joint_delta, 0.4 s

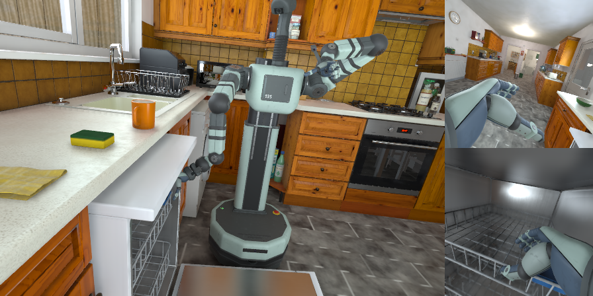R joints 75 14 9 74 55 36 111, 473 -459 637, 63 -22 -75, -15 -98 16, 51, tips 13 8 105, 18 71 106, 3 71 105, -10 72 102. L joints 145 37 67 136 55 42 58, 493 45 1173, 55 -76 -36, -84 -51 -20, 81, tips 13 10 103, 18 -89 104, 3 -89 105, -11 -90 102. Torso joints 682. Camera 1370 -296 1166, -95 5 -32, 1 99 10

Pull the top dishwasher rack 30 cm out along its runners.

R468492499434476475471483t500510500i500490500m500489500r500489500
